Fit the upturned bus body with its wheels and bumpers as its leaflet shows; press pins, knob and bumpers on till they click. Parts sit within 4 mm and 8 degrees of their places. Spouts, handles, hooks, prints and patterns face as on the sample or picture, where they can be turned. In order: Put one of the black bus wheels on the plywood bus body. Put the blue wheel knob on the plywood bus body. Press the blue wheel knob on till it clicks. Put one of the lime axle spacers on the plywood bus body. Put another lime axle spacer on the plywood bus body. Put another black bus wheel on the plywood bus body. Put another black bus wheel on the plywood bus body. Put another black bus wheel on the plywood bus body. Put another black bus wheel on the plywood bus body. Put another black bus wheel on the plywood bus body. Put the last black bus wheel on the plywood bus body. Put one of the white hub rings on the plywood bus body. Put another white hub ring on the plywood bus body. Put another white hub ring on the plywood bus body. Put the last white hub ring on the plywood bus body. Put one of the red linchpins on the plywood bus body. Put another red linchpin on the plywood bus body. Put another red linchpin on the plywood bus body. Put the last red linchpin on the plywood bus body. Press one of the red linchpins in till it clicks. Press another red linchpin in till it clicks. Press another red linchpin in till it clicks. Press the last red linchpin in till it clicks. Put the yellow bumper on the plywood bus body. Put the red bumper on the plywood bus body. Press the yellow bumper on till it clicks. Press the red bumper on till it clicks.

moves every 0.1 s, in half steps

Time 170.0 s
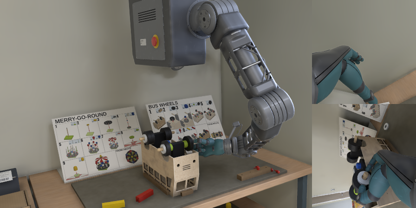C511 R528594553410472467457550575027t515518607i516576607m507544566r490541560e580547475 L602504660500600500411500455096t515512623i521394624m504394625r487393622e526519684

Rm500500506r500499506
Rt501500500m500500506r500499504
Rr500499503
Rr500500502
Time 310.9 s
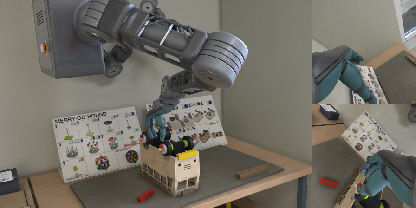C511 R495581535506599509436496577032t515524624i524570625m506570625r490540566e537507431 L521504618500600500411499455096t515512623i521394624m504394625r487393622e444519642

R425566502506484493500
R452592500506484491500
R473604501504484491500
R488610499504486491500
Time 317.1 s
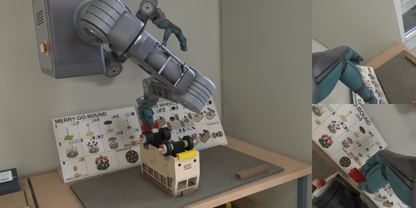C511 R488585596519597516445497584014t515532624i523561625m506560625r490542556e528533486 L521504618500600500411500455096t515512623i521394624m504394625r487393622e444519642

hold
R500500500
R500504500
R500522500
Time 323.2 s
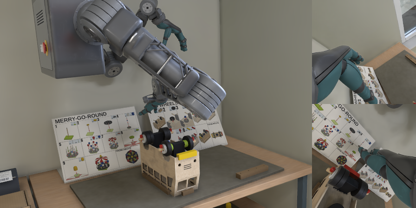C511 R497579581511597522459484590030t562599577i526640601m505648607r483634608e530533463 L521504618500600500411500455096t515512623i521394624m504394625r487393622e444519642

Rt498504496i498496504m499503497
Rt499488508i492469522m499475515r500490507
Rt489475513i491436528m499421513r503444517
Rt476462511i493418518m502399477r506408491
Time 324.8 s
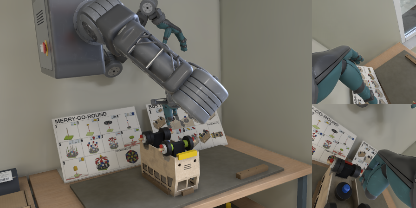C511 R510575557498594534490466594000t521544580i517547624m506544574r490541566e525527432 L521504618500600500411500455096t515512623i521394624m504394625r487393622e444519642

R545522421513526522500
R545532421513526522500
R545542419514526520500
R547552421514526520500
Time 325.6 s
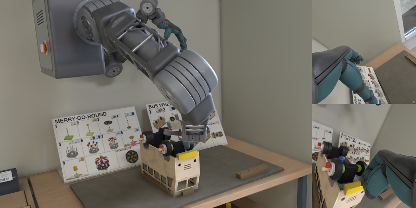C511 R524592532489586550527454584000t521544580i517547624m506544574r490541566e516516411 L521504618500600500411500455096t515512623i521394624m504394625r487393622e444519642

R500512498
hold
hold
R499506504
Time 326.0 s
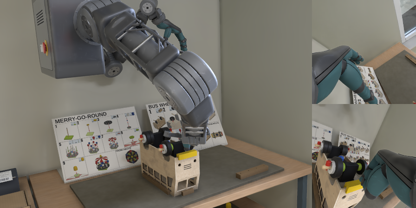C511 R524593532488586550528454584000t521544580i517547624m506544574r490541566e515516411 L521504618500600500411500455096t515512623i521394624m504394625r487393622e444519642

R499514506
R499518506
R498518501
R498518500
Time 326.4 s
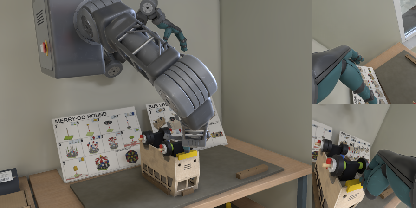C511 R524595533489585551528453584000t521544580i517546624m506544574r490541566e515518413 L521504618500600500411500455096t515512623i521394624m504394625r487393622e444519642

R496524499
R494526499i500502501
R494528499
hold
Ri499504501
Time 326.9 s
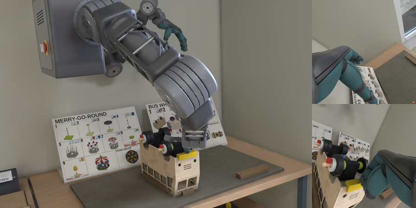C511 R524595533489585552528452584000t521544580i518546624m506544574r490541566e515519413 L521504618500600500411500455096t515512623i521394624m504394625r487393622e444519642

hold
hold
R499490498498500501500i499504502
R500452502498500500500i499506502
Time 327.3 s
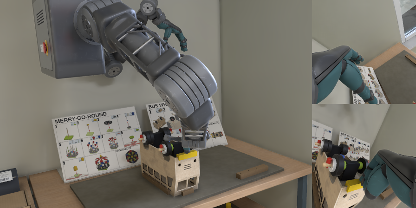C511 R524595532489585551528453584000t521544580i517549625m506544574r490541566e515518412 L521504618500600500411500455096t515512623i521394624m504394625r487393622e444519642

R491420527502500499500i500501500
R476416545i500498499
R461426564
R457436574e456572526
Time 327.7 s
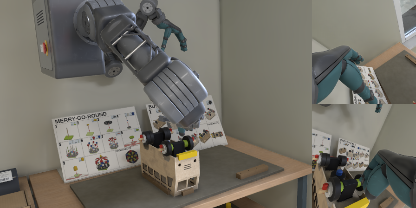C511 R520579541489585552527453584000t521544580i517546624m506544574r490541566e509522411 L521504618500600500411500455096t515512623i521394624m504394625r487393622e444519642

R453444579496504499500i500502501
R452452583495508497500i500502501
R447466586489516493500
R447480588485522492500
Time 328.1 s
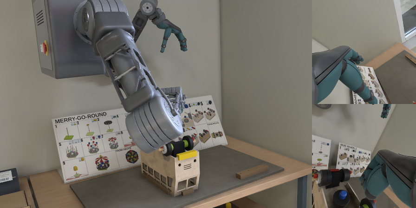C511 R510570557494587549531455584000t521544580i518548625m506544574r490541566e496543424 L521504618500600500411500455096t515512623i521394624m504394625r487393622e444519642

R446494591482526491500
R446510591480528489500
R449526588480528489500e397548631
R450538584480528489500e429526616
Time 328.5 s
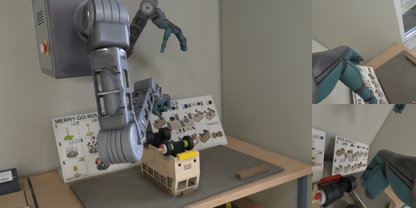C511 R500571575508593536544464582000t521544580i518548625m506544574r490541566e473559450 L521504618500600500411499455096t515512623i521394624m504394625r487393622e444519642

R455548579480528489500e444514607
R457554578481528487500e438504604
R455564573482526489500e457498596
R459568564484522490500e499494584
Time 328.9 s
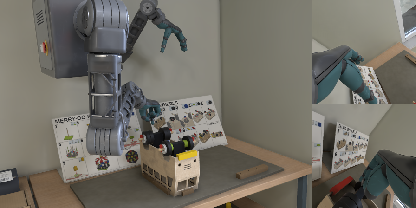C511 R491582591520596520557471577000t521544580i518548625m506544574r490541566e462560472 L521504618500600500411499455096t515512623i521394624m504394625r487393622e444519642

R479562540489516493500e531496557
R493546521493510494500e535498532
R499526506e521500514
Re509500504
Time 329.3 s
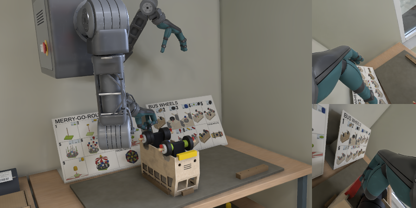C511 R488592596526596513562473573000t521544580i518548625m506544574r490541566e468559481 L521504618500600500411500455096t515512623i521394624m504394625r487393622e444519642

hold
R500500498
hold
R499506498e509500498
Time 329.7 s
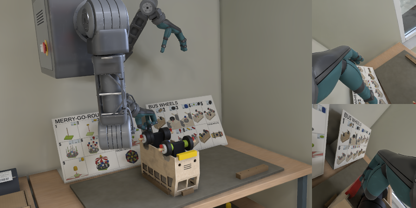C511 R488592596526596513562473573000t521544580i518548625m506544574r490541566e468559480 L521504618500600500411500455096t515512623i521394624m504394625r487393622e444519642

R499514496e517500496
R501518494e522502495
R501518494e519502497
R500522494e514500495
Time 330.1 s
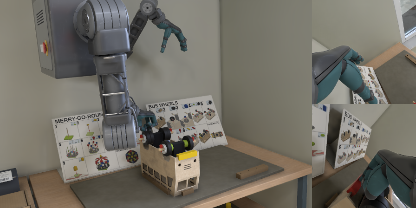C511 R488594596526596514562473573000t521544580i518548624m506544574r490541566e472560480 L521504618500600500411500455096t515512623i521394624m504394625r487393622e444519642

R500526492
R501528490
R501530490i499501500
hold
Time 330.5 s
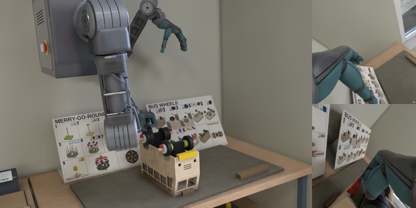C511 R488595596526595515562471573000t521544580i517547624m506544574r490541566e472559479 L521504618500600500411500455096t515512623i521394624m504394625r487393622e444519642

hold
Ri500499500
hold
R502524490
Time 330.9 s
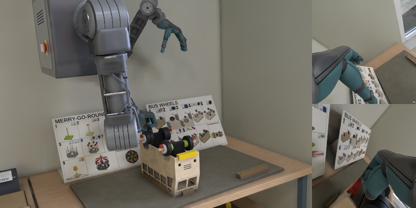C511 R488595596526595515562471573000t521544580i517547624m506544574r490541566e472559479 L521504618500600500411500455096t515512623i521394624m504394625r487393622e444519642

R509494498498500501500i500501500
R523458506500500500500e530498512
R557438510e560492515
R588442510i500499500e569490511
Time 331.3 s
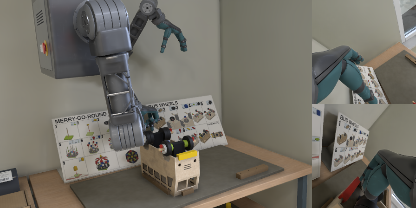C511 R493588597526595516562471573000t521544580i517548624m506544574r490541566e478559481 L521504618500600500411499455096t515512623i521394624m504394625r487393622e444519642

R607460502i500500501e561488503
R609466501e555488502
R611470501e555486502
R611470501e555484502
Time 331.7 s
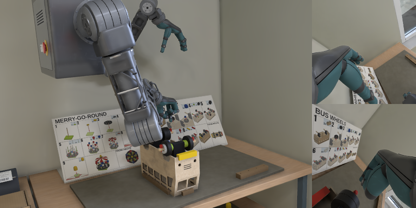C511 R515580597526595515562472573000t521544580i518547624m506544574r490541566e490556482 L521504618500600500411500455096t515512623i521394624m504394625r487393622e444519642

R612472499e555482502
R612472499e555480504
R611474501e554478506
R612476499e554474506
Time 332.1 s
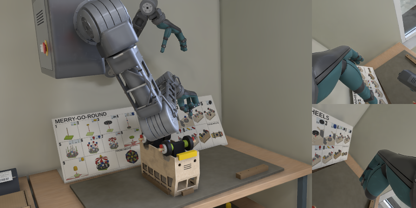C511 R538575597526595515562472573000t521544580i518547624m506544574r490541566e502552483 L521504618500600500411500455096t515512623i521394624m504394625r487393622e444519642

R612476499e554472507
R608476498e549470508
R585482499e539476508
R556488500e526482504
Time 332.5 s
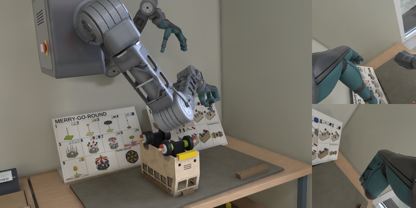C511 R559570597526595515562472573000t521544580i518547624m506544574r490541566e512547484 L521504618500600500411500455096t515512623i521394624m504394625r487393622e444519642

R525496500
R508498500
hold
hold
Rt500500502i499504501m500500501
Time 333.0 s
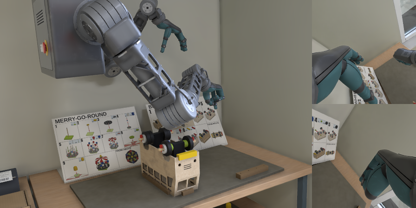C511 R563570597526595515562471573000t521544580i518547624m506544574r490541566e514545485 L521504618500600500411500455096t515512623i521394624m504394625r487393622e444519642

Rt499499514i499518504m499501511r500498505
Rt497483537i499538505m498509532r500500525
Rt495456542i500548501m498538547r498527551
Rt495446528i504541498m498559539r498555551
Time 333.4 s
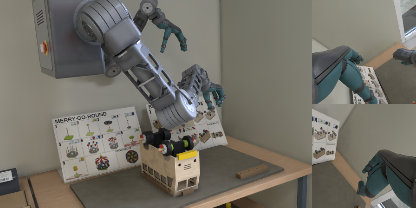C511 R562570597526595515562471573039t517519622i517585629m504563616r489548605e513545485 L521504618500600500411500455096t515512623i521394624m504394625r487393622e444519642

Rt497460509i505528495m499553519r498565530
Rt499480498m500527502r500538508
Rt500493498m501511499r500518498
Rr500508498
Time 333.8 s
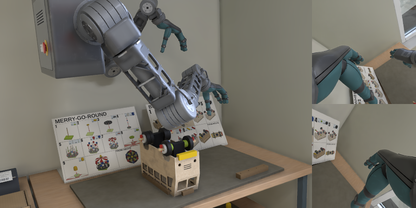C511 R562570597526595515562471573096t515489623i521605625m504604625r488601623e513545485 L521504618500600500411500455096t515512623i521394624m504394625r487393622e444519642

hold
Rm500501500
Rr500501500
hold
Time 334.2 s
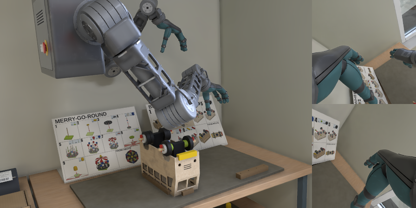C511 R562570597526595515562471573096t515488623i521605625m504606625r487607621e513545485 L521504618500600500411500455096t515512623i521394624m504394625r487393622e444519642

hold
hold
hold
hold
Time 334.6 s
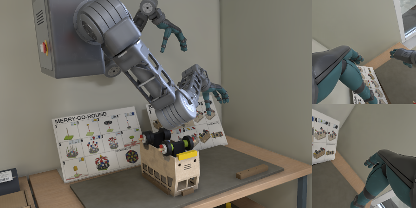C511 R562570597526595515562471573096t515488623i521605625m504606625r487607621e513545485 L521504618500600500411500455096t515512623i521394624m504394625r487393622e444519642

hold
hold
hold
hold
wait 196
done
